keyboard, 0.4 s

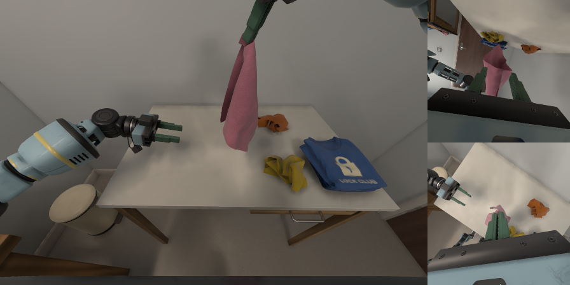R 78 58 380, -24 89 38, 70 -12 71, 2. L -122 321 353, 98 21 1, -2 4 100, 49. Base. Head 0 46. Camera 1293, 0 72 70, 100 0 0

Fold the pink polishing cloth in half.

R> s3 i3 q10 l5 L> d7 f5 w6 i1 e1 l7
